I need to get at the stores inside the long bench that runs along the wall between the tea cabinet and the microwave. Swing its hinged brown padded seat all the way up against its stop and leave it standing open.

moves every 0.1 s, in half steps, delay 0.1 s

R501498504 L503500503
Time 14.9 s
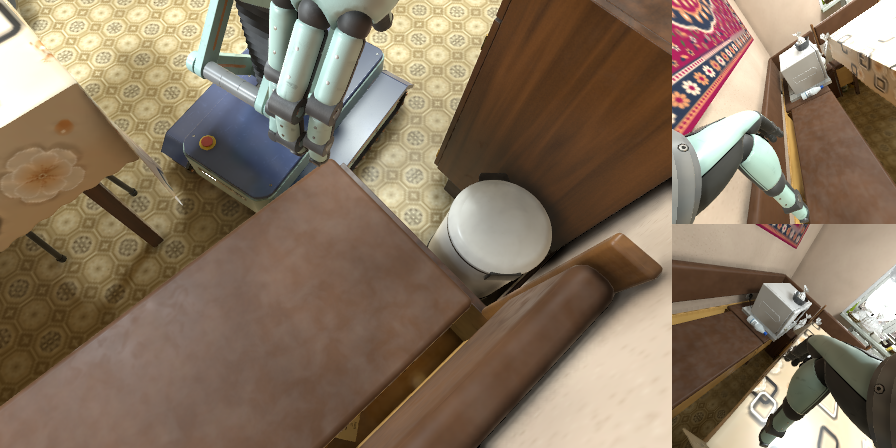C569 R389557341500600499443500418096t515488623i521606624m504606625r487607622e346510423 L500556300501600500556499583096t515512623i521394624m504394625r487393622e565561358

Lt507496501i500497499m500499500
Lt537474501i501491496m500491499r500496499
Lt558443487i503475486m500478495r498487495
Lt551418467i505470479m500461483r496472485
Lt511411453i505470475m500464479r496469480
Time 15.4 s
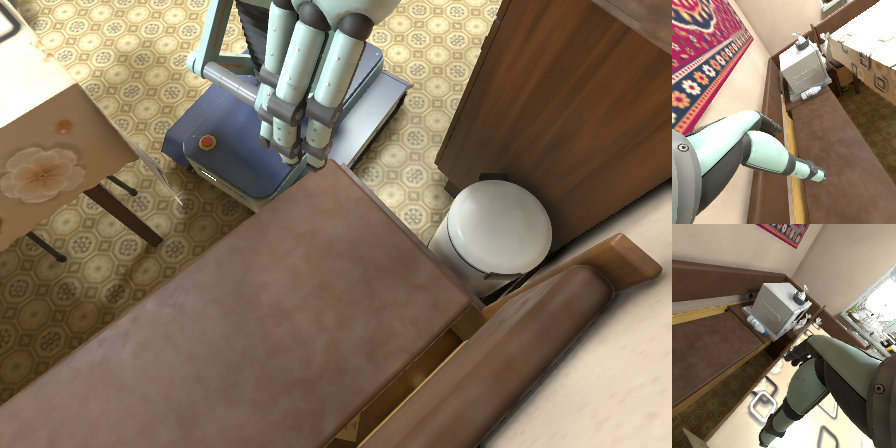C569 R389557341500600500443500418096t515488623i521606624m504606625r487607622e346510423 L500556300501600501556499583083t564476619i523379617m504378623r486384619e565561358

Lt486437463i503484485
Li501495495m500491491r499491492
Lt486490496i500501500m501498498
Lt496498500i499519511m501511508r500504503
Lt502502502i497541511m501537517r501523513
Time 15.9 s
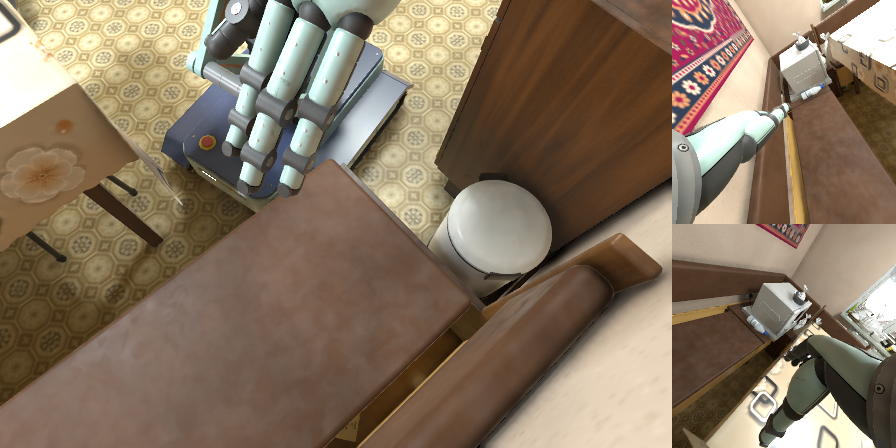C569 R389557341500600500443500418096t515488623i521606624m504606625r487607622e346510423 L500556300501600501556499583029t559399576i526362604m504348603r483358601e565561358

Lt503504503i497552501m500557511r503547512
Li498539492m500550498r503549503
Lt502503502m500531493r502538494
Lt502502501m500512495
Li500501499m500505498r500508497
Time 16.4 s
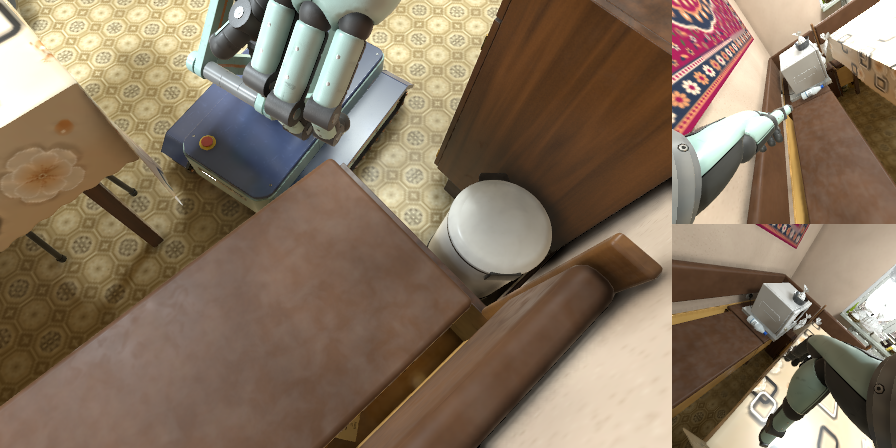C569 R389557341500600500443500418096t515488623i521606624m504606625r487607622e346510423 L500556300501600501556499583000t562402579i523419606m505413612r487416609e565561358

Lr500503498
L500504506500502500500r500502498
L496514512499506498500
L490530519501512496500
L482550528499520492500
